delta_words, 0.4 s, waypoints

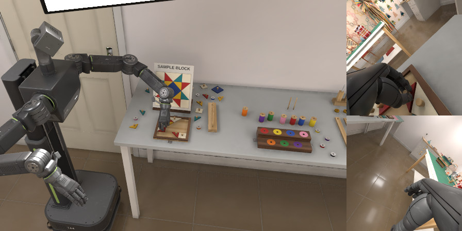R -389 980 678, 0 100 0, 93 0 -35, 81, tips 13 -10 103, 18 89 104, 3 90 105, -11 90 102, -24 88 86. L -73 1169 1265, 0 100 0, 15 0 99, 3, tips 12 -30 105, 20 -44 104, 5 -49 106, -9 -35 49, -18 -34 45. Base. Camera 1200, -1 65 76, 100 1 0

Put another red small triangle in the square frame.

R right 0 tipaway 0t500500500 L left 1 down 2 away 2 tipaway 0 close 3t499493498i499500500m500505497r500500501l500500501 B500500500
